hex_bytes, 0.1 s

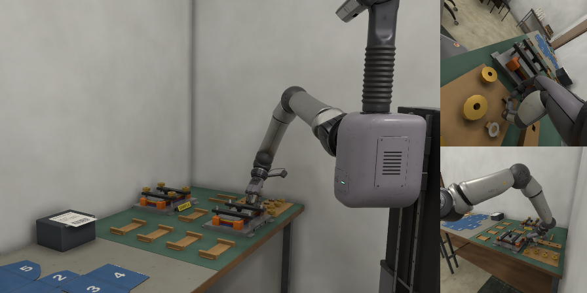R 138 445 1423, 0 100 0, -50 0 -87, 4, tips 15 26 90, 16 49 92, 5 38 54, -8 35 49. Base. Camera 1307, 0 15 99, 100 -2 0

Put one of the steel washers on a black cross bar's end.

82183679F800800800FFF80080080080080080080080080080080C7F6800800800
